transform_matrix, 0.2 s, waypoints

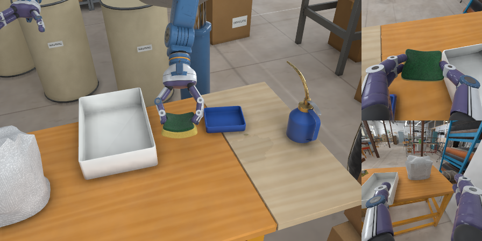R 630 -234 1125, 84 51 -18, 53 -84 9, 126, tips 0 -75 146, 12 74 147, -12 74 147. L 648 345 971, 68 35 -64, 45 -89 0, 67, tips 0 44 146, 12 -38 147, -12 -43 147. Camera 1258 711 1537, -67 -40 -63, -48 88 -5
right matrix: 0.105 0.530 0.842 0.630 0.170 -0.843 0.510 -0.234 0.980 0.089 -0.179 1.125; gripper: 0.126; thumb: 0.000 -0.075 0.146; index: 0.012 0.074 0.147; middle: -0.012 0.074 0.147
left matrix: 0.574 0.454 0.681 0.648 0.294 -0.891 0.346 0.345 0.764 0.001 -0.645 0.971; gripper: 0.067; thumb: 0.000 0.044 0.146; index: 0.012 -0.038 0.147; middle: -0.012 -0.043 0.147

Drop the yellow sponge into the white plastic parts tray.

right matrix: 0.106 0.531 0.841 0.629 0.170 -0.843 0.510 -0.233 0.980 0.089 -0.180 1.124
left matrix: 0.550 0.506 0.664 0.629 0.325 -0.863 0.388 0.377 0.769 0.002 -0.639 0.959; gripper: 0.052; thumb: 0.000 0.040 0.145; index: 0.012 -0.035 0.147; middle: -0.012 -0.038 0.147
